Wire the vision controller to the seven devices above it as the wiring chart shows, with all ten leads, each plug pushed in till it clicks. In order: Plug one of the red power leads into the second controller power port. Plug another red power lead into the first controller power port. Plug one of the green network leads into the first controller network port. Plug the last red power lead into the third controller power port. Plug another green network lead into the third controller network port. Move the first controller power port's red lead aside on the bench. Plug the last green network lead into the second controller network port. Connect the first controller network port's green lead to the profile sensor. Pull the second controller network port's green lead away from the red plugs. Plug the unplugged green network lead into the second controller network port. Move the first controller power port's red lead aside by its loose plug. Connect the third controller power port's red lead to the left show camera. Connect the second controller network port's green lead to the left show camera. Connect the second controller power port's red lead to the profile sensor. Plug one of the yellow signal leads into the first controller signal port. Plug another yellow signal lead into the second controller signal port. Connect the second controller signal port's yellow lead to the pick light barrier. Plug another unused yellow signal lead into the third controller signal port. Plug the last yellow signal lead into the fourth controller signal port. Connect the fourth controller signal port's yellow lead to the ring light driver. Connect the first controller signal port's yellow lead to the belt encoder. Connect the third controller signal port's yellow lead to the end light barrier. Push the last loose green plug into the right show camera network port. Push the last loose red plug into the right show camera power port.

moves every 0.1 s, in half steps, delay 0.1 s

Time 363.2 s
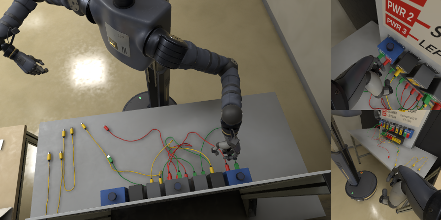C566 R347730418536588529563500422013t517527606i517567608m506544574r490540566l479539559e348673488 L558719297449580470415459534016t517475606i517431607m507456574r490460567l478460559e574701394

R468524595500494500500 L501496504
R471526593502494499500
R473526589
R477522574501496502500
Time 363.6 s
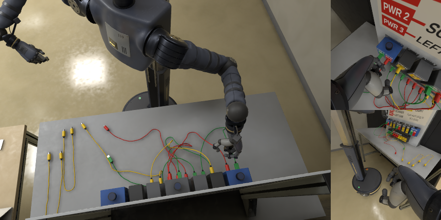C566 R340736442535588531567500426013t517527606i517567608m506544574r490540566l479539559e350657493 L559718299446580475419458541016t517475606i517431607m507456574r490460567l478460559e573702395

R481518556
R490510530
R497502510
hold
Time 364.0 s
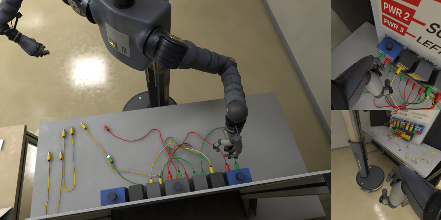C566 R336739452534588532568500426013t517527606i517567608m506544574r490540566l479539559e350654494 L559718299446580475419458541016t517475606i517431607m507456574r490460567l478460559e573702395

hold
hold
hold
B500500502
B500500508
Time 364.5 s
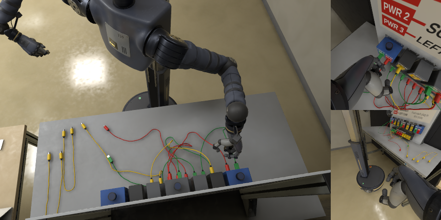C566 R336739452534588532568501427013t517527606i517567608m506544574r490540566l479539559e350654494 L559718299446580475419458541016t517475606i517431607m507456574r490460567l478460559e573702395

B500500517
B500500526
R500500497 B500500534
L503500500 B500500541
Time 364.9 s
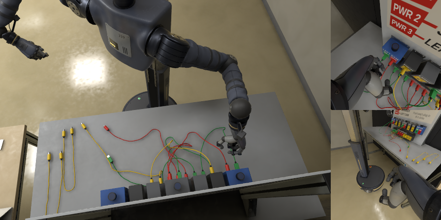C566 R335739445533588534571500430013t517527606i517567608m506544574r490540566l479539559e347654488 L565718303447580473417458537016t517475606i517431607m507456574r490460567l478460559e575702400

B500500549
B500500556
R502500499 B500500561
B500500566
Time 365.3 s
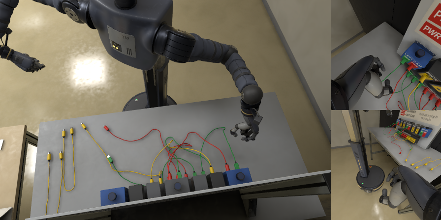C566 R334739421527588539582501443013t517527606i517567608m506544574r490540566l479539559e337655462 L585718320452580464412458522016t517475606i517431607m507456574r490460567l478460559e578702420

L501500502 B500500571
B500500575
B500500578
B500500580
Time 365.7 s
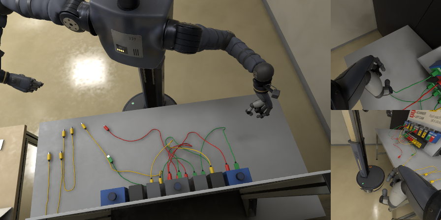C566 R338739395519588543591501460013t517527606i517567608m506544574r490540566l479539559e333655439 L603718344460580456410458505016t517475606i517431607m507456574r490460567l478460559e577702438

B500500581
R502500499 B500500581
B500500580
B500500578
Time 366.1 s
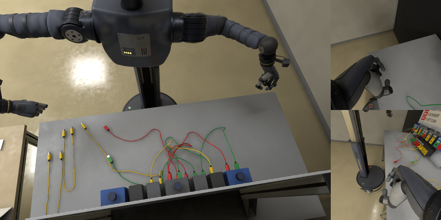C566 R352739358506588547599501486013t517527606i517567608m506544574r490540566l479539559e336655396 L621718383474580446412458480016t517475606i517431607m507456574r490460567l478460559e569702469

B500500576
B500500572
B500500567
R498500501 B500500561
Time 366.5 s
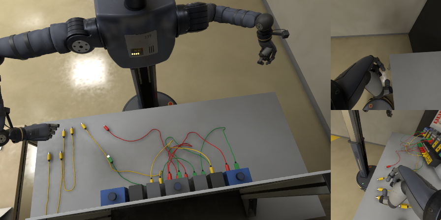C566 R371739333495588547600501509013t517527606i517567608m506544574r490540566l479539559e346655366 L627718418487580442419458460016t517475606i517431607m507456574r490460567l478460559e557702489

B500500556
L500500500 B500500549
B500500542
L500500497 B500500534
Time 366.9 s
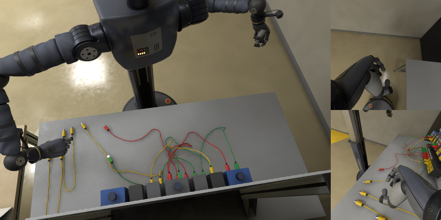C566 R387739317487588545597501526013t517527606i517567608m506544574r490540566l479539559e357655347 L626718443497580440426458447016t517475606i517431607m507456574r490460567l478460559e547702501

R498500501 B500500525
B500500517
R497500502 L499500498 B500500509
hold
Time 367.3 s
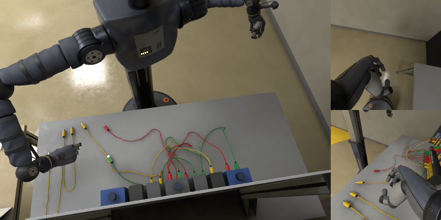C566 R395739312484588544595501532013t517527606i517567608m506544574r490540566l479539559e362654341 L625718453501580440430458443016t517475606i517431607m507456574r490460567l478460559e543702505

hold
R498502501 B500500500
R491510509
R483520520
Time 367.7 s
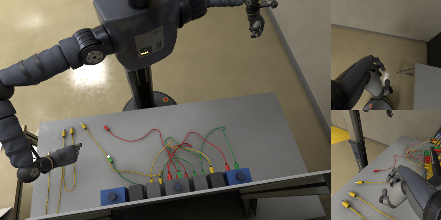C566 R395739312484588544595501533013t517527606i517567608m506544574r490540566l479539559e362654341 L625718454501580440430458442016t517475606i517431607m507456574r490460567l478460559e542702505

R472534536497496500500
R461548548494494499500
R454556556494492499500
R450562561493490498500
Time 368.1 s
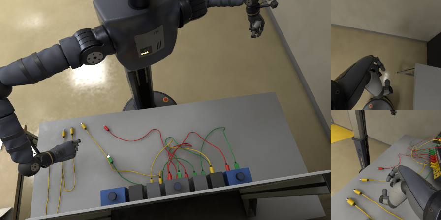C566 R388748320483589542594501535013t517527606i517567608m506544574r490540566l479539559e362650341 L625718454501580440430458442016t517475606i517431607m507456574r490460567l478460559e542702505

R448562561495488496500
R451560558498488497500
R465556548502490499500
R482550536
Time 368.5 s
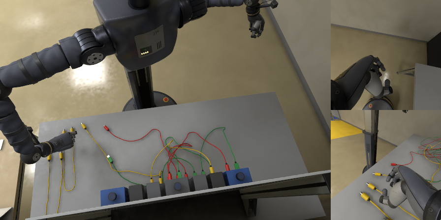C566 R378760332482591538591500542013t517527606i517567608m506544574r490540566l479539559e362652341 L625718454501580440430458442016t517475606i517431607m507456574r490460567l478460559e542702505

R493540525500498500500
R498528514
R500514507
hold
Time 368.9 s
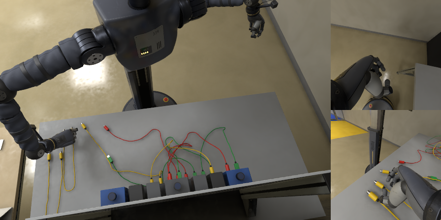C566 R375770338481591538590500545013t517527606i517567608m506544574r490540566l479539559e361659342 L625718453501580440430458442016t517475606i517431607m507456574r490460567l478460559e542702505

hold
hold
R510512500
R520524500
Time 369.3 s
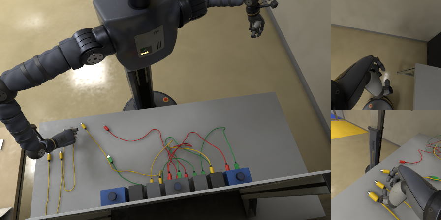C566 R375770338481591538589500545013t517527606i517567608m506544574r490540566l479539559e361659342 L625718454501580440430458442016t517475606i517431607m507456574r490460567l478460559e542702505

R517528500
R509528499
R502524499
R500518503
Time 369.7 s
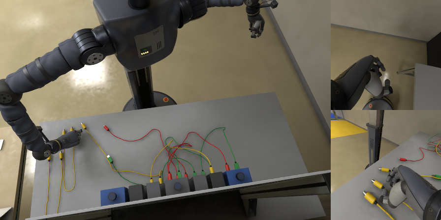C566 R378777338481591538590500545013t517527606i517567608m506544574r490540566l479539559e362667343 L625718453501580440430458442016t517475606i517431607m507456574r490460567l478460559e542702505

R495510511
R490504517
R490502520
R491504519
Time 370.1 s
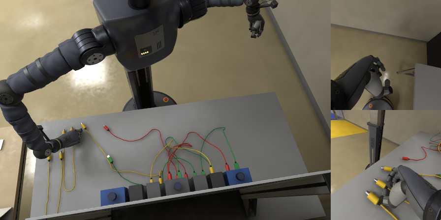C566 R377778341481591538590500545013t517527606i517567608m506544574r490540566l479539559e361667344 L625718453501580440430458442016t517475606i517431607m507456574r490460567l478460559e542702505

R494502512
hold
hold
hold
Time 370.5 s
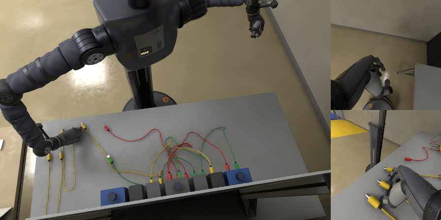C566 R376779343481591538590500545013t517527606i517566608m506544574r490540566l479539559e361666344 L625718454501580440430458442016t517475606i517431607m507456574r490460567l478460559e542702505

Rt500505500i501495500
hold
Ri500495500
Ri500495500
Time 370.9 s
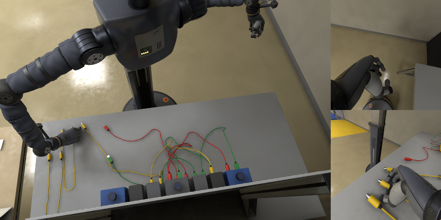C566 R376779343481591538590500545007t517531606i518562608m506544574r490540566l479539559e361666344 L625718454501580440430458442016t517475606i517431607m507456574r490460567l478460559e542702505

Rt500501500i500495500
Rt500499500i500498499
Rt501505497i501495496m500500497r500500497l500501498
Rt501509495i502492494l501500497
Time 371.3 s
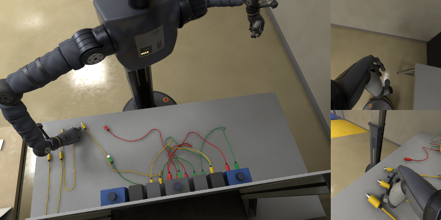C566 R376779343481591538590500545005t517531606i518559607m506544573r490540565l479539559e361667344 L625718454501580440430458442016t517475606i517431607m507456574r490460567l478460559e542702505

R500496500t501505498i501496498m500500497r500500497l501501497
R500488500i501495499m500500497r500500497l501501498
R500478500m500500497r500500497l500500498
R500470500m500500497r500500497l500500498
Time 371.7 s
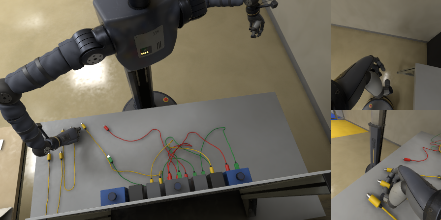C566 R376776343481591538590500545003t518533605i519560608m506544569r490540561l479540555e361664343 L625718453501580440430458442016t517475606i517431607m507456574r490460567l478460559e542702505

R501462502m500500497r500500497l500500498
R501452502
R500458500m500500497r500501497l500501498
hold
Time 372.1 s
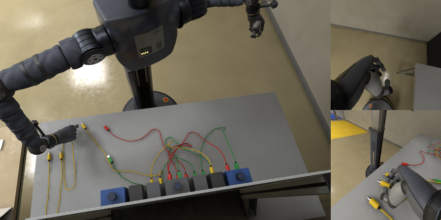C566 R376767343481591538589500545003t518533606i519560608m506544566r490540558l479540553e362654341 L625718453501580440430458442016t517475606i517431607m507456574r490460567l478460559e542702505

hold
R500500500i501494497m500501498r499501499l500501499
hold
hold
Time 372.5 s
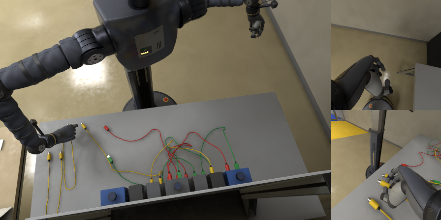C566 R376767343481591538590500545003t518533606i519560608m506544563r490542557l478542552e362653341 L624718453501580440430458442016t517475606i517431607m507456574r490460567l478460559e542702505

Rr500502499l500500499
R500500500
hold
R505498496 L499498496500502500500
R519492489500504503500e496498505 L499498478502510499500e504500502
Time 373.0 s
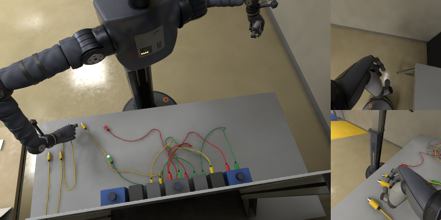C566 R377767343481591538590500545004t518533606i519559608m506545563r490543556l478542551e362653341 L624718453501580440430458443016t517475606i517431607m507456574r490460567l478460559e543702505

R532486479499512506500 L498496464502520496500
R543484474499522508500 L500496463502528496500
R543482474501530512500 L501496467502534496500
R540484473499536513500 L499496468502536496500e521504495
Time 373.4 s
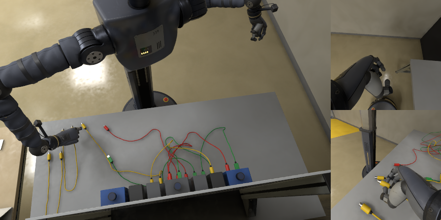C566 R385763337481589541595506530004t518533606i519559608m506545563r490543556l478542551e361651342 L624717446491581443419461457016t517475606i517431607m507456574r490460567l478460559e546700505

R538486477499536513500 L500496470502538496500e523518483
R536486478502536513500 L499496471501538494500e521514485
R535488477502536513500 L499496468501538494500
R533490478504536512500 L499496468501536494500
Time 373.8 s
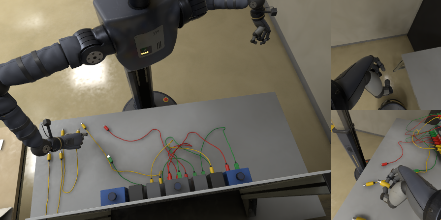C566 R392760333484587546599515507004t518533606i519559608m506545563r490543556l478542551e362648342 L623717440480582447409464479016t517475606i517431607m507456574r490460567l478460559e550703503

R535488477504536512500 L500496470500536493500
R534490475504536512500 L499496471500536493500
R533492478505534511500 L498496470501536494500
R535492477507536510500 L499496468498538494500
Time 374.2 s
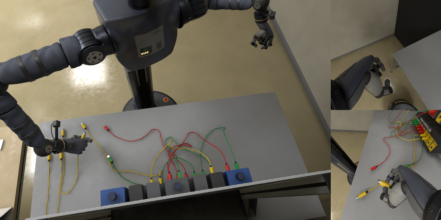C566 R401758328490584553594525478004t518533606i519559608m506545563r490543556l478542551e362646342 L623716433469584456405469508016t517475606i517431607m507456574r490460567l478460559e557700502

R535494477507536510500 L499496468498538494500
R535494477507536510500 L500496470498536494500
R535494477507536510500 L500496470498536494500
R535496477508536507500 L498498470498536494500
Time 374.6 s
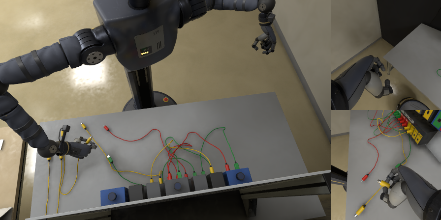C566 R408757323498581559584533457004t518533606i519559608m506545563r490543556l478542551e362647341 L622715427462585464409473532016t517475606i517431607m507456574r490460567l478460559e561699501

R535496477508536507500 L498496470496536495500
R535498477508536507500 L498496470496538495500
R535498477508536507500 L499496468496538495500
R536498478509536506500 L496496468496536495500
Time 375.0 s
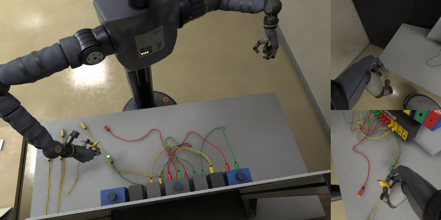C566 R417756318512577563565541436004t518533606i519559608m506545563r490543556l478542551e362649341 L621714419456586475424478561016t517475606i517431607m507456574r490460567l478460559e571697498

R536498478508538504500 L498496470496536495500
R533500478508538504500 L498496470495536496500
R533500478507538502500 L498496470495536496500
R533500478507538502500 L498496470495536496500e537476483
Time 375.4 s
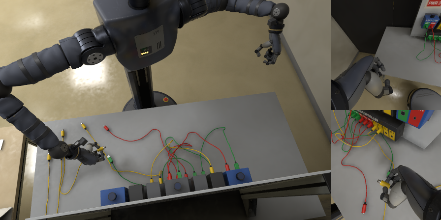C566 R426756313528573562544547424003t518534606i519559608m506545563r490543556l478542551e362651340 L621714413453587486443482580016t517475606i517431607m507456574r490460567l478460559e578694494

R533500478507538502500 L496496468496536498500
R535500480507538502500 L496496468494536499500
R536500481506538501500 L498496470493536498500
R535500480506538501500 L498496470493536498500
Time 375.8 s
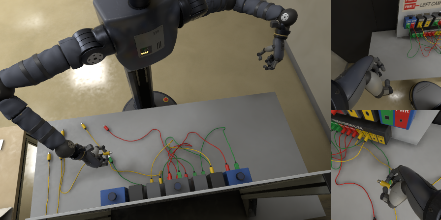C566 R434755308544571555520552417003t518534606i519559608m506545563r490543556l478542551e362656341 L620713406452587496468486594016t517475606i517431607m507456574r490460566l478460559e587688489

R533500481506538501500 L498496470494538499500
R533502481504538499500 L498496470494538499500
R534502482504538499500 L496498468494536499500
R533502484504538499500 L496498468493536500500
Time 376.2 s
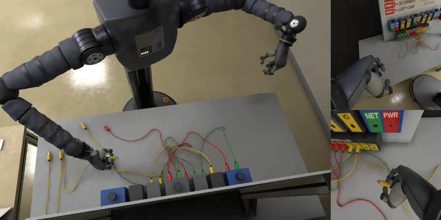C566 R442756303558569543496555417003t518534605i519560608m506545563r490543556l478542551e362662342 L619712400453588507496490599016t517475606i517431607m507456574r490460566l478460559e596681482

R530502483503538500500 L498496470493534500500
R527500486503532500500t500502499i501493496e500542510 L497496475494528499500e533444471
R522500489503526500500 L497496480496524501500e525450477
R519502491503524500500 L497498482496522501500e521484467
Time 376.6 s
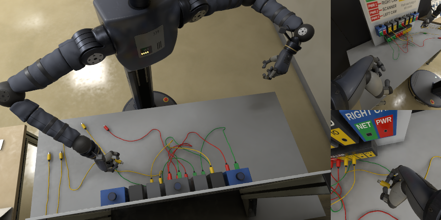C566 R448756300567568530476557422003t518533606i518559608m506545563r490543556l478542551e362670343 L619711394455588514519494598016t517475606i517431607m507456574r490460566l478460559e603669475

R522502489500526500500 L499498481496524501500e514528458
R526502488500530500500 L498500477496526501500e512544449
R528502487500532500500 L498498467496530501500e513544436
R531502485501534502500 L496496454495532504500
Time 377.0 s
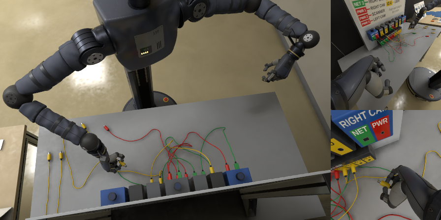C566 R453756297571568517462557428003t518533606i518559608m506545563r490543556l478542551e364678345 L618711390457588519536497593016t517475606i517431607m507456574r490460566l478460559e605674468

R534504485503536500500 L492492431497526502500
R534504485502538499500 L489488407
R532504486500538500500 L489486394500504500500
R532504486501538502500 L488486392
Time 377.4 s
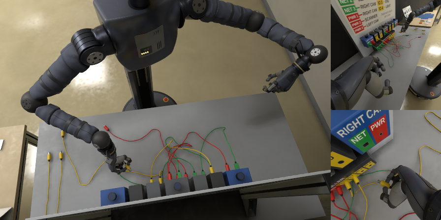C566 R461757292573568494441558444003t518533606i518559608m506545563r490543556l478542551e372698348 L617709371459588524550500587016t517475606i517431607m507456574r490460566l478460559e608685441

R535506487501538502500 L488486392
R535506487501538502500 L488488392
R535508484501538502500e565558494 L488488392
R539512479501538502500e577556493 L490488391
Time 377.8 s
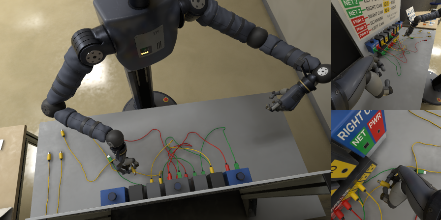C566 R468758288567569475427558464003t518533606i518559608m506545563r490543556l478542551e385712348 L614706347459588525550500586016t517475606i517431607m507456574r490460566l478460559e606683417

R542520472500534503500e588562505 L489490397
R539532469500522500500t500503499e582552507 L490492408
R530538470500512500500 L494494435
R515534477t500504498i501492495 L498496470
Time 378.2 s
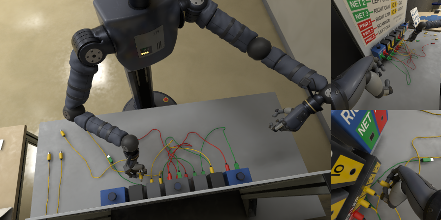C566 R476764282562570464421558478004t518533606i518559608m506545563r490543556l478542551e399721349 L612704328459588525550500586016t517475606i517431607m507456574r490460566l478460559e601675400

R505524486t501508496i502490495
R499510496t501507497i502491497
Rt500504498i501494498
Rt500505498i500493497
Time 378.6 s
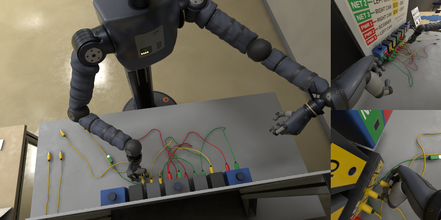C566 R477768279561570463421557478003t517533606i519559608m506545563r490543556l478542551e403723349 L612704326459588524550500587016t517475606i517431607m507456574r490460566l478460559e599673395

hold
Rt501505498
hold
L500498500
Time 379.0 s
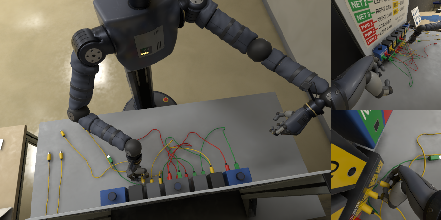C566 R477768279561570463421557478003t517533606i518559608m506545563r490543556l478542551e403723349 L612704326459588524550500587016t517475606i517431607m507456574r490460566l478460559e599673396

hold
hold
hold
R501496494503504500500
R501494492506506501500
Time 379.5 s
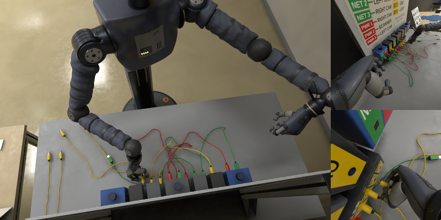C566 R477768279561570463421557479003t517533606i518559608m506545563r490543556l478542551e404723348 L612704326459588524550500587016t517475606i517431607m507456574r490460566l478460559e599672395

R501496492504504502500
R501498492
R501498492
R501500492
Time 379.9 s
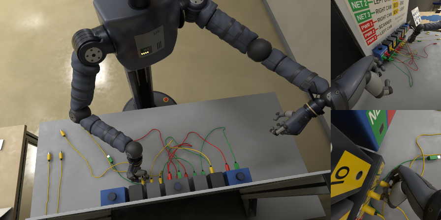C566 R477767277559572463420557482003t517533606i518559608m506545563r490543556l478542551e405723347 L612704326459588524550500587016t517475606i517431607m507456574r490460566l478460559e599672395

R501500492
R501500492
Rt501507497i502491496
Rt502508497i502490495
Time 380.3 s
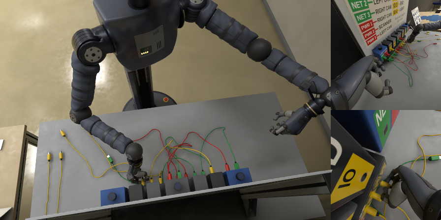C566 R477768276559572463420557482003t517534606i518559608m506545563r490543556l478542551e406723346 L612703326459588524550500587016t517475606i517431607m507456574r490460566l478460559e599672395

Rt502509496i502489494
Rt502510495i502488493
R501498494t502514493i503485491l501500501
R503496490497502500500t504522487i505478485m500500501r500499501
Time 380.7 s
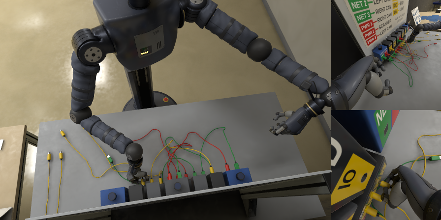C566 R477768276559572463420557482003t517534606i518559608m506545563r490543556l478542551e406723346 L612703326459588524550500587016t517475606i517431607m507456574r490460566l478460559e599672395

R504494485496504498500t505525484i506475481
R506494481493504498500
R506492481493504498500m500500499r500500499
R506490478493504498500t505524485l500500499
